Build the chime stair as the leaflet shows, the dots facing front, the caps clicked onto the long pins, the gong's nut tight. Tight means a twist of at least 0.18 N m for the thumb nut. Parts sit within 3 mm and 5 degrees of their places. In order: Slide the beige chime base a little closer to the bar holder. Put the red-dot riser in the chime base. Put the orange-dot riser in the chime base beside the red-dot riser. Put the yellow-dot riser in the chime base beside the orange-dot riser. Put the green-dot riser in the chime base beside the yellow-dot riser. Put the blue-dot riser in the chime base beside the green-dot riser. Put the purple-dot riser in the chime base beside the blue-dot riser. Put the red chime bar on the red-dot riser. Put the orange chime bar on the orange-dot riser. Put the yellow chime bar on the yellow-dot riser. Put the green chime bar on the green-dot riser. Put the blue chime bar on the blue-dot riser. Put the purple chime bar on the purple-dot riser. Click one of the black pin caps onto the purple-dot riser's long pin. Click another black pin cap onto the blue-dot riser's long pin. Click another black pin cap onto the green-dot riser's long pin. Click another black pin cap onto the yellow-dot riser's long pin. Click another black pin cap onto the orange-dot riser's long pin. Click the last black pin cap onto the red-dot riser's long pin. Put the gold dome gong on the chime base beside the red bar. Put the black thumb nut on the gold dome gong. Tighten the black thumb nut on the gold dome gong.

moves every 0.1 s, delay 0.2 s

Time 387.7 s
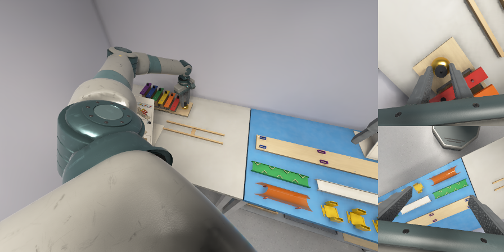C552 R605573282500600500438500578128e639515205 L493681434500600500442500418037e437575382 E551552

L500498499500428501500
L500499499500446500500
L500499498501468500500
hold
L500498499500496500463
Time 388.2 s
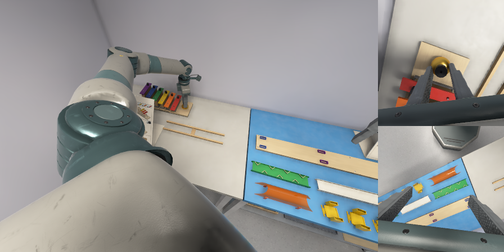C552 R605573282500600500438500578128e639515205 L493681434500600499530499405037e437576382 E551552

L500498499500499500500
hold
L500498499
L500498499500503500500
L500498499500521500500
L500498499500543500500
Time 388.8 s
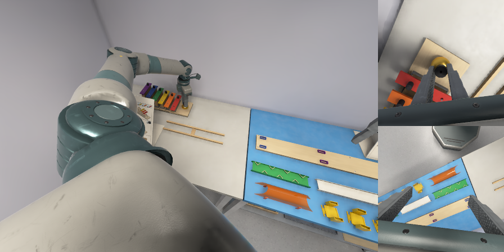C552 R605573282500600500438500578128e639515205 L493681434500600500537500407027e437576382 E551552

L500498499500561500500e504499501
L500498499500570500500
L500498499500573500500
L500498499500574500500
L500498499500574500500e504500501
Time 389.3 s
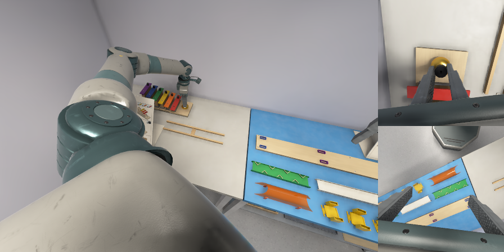C552 R605573282500600500438500578128e639515205 L493681434500600500472500404027e437576382 E551552

L500498499500574500500
L500498499500574500500
L500498499500574500500
L500498499500575500500
L500498499500575500500e505499502
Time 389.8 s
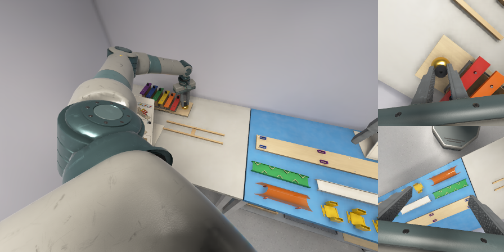C552 R605574282500600500438500578128e639516205 L493681434500600500404500473027e437576382 E551552

L500498499500575500500
L500498499500574500500
L500498499500574500500
L500498499500574500500
L500498499500575500500
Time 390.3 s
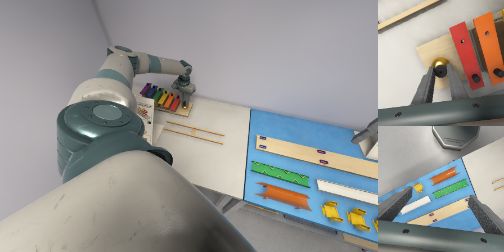C552 R605573282500600500438500578128e639515205 L493681435500600500428500569027e437575382 E551552

L500498499500575500500e504500501
L500498499500575500500
L500498499500574500500
L500498499500574500500
L500498499500574500500
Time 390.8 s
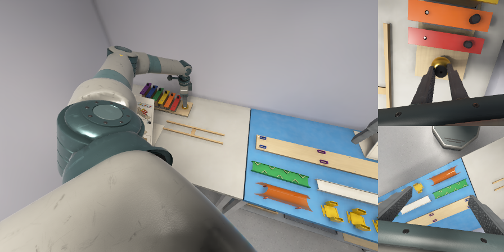C552 R605573282500600500438500578128e639515205 L493681434500600500522500598027e437575382 E551552

L500498499500575500500e506501502
L500498499500575500500
L500498499500575500500
L500498499500574500500
L500498499500574500500e504499501
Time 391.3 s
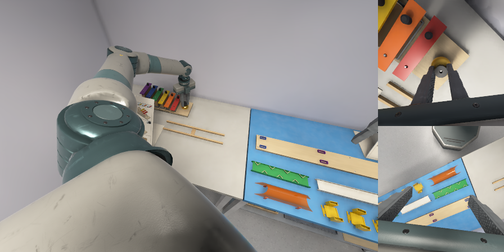C552 R605573282500600500438500578128e639515205 L493681434500600500595500532027e437575382 E551552

L500498499500572500500
L500498499500554500500
L500498499500532500500
hold
hold
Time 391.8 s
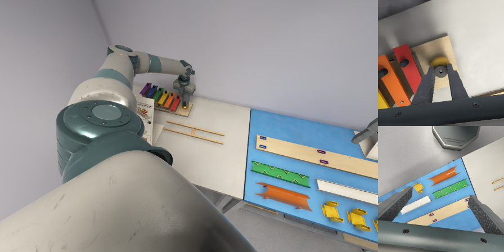C552 R605573282500600500438500578128e639515205 L493681434500600499583500444027e438575382 E551552

hold
hold
L500498499500500500514
L500498499500500500510
hold
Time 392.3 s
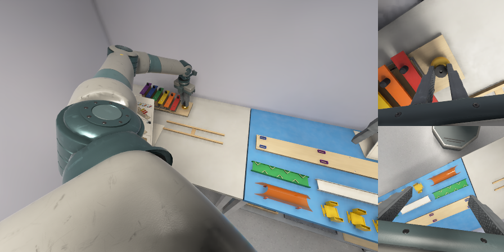C552 R605573282500600500438500578128e639515205 L493681434500600499578500438027e438575382 E551552

hold
L499499498500497500500
L499499498500479501500
L499498498500457501500
L500498498500439501500
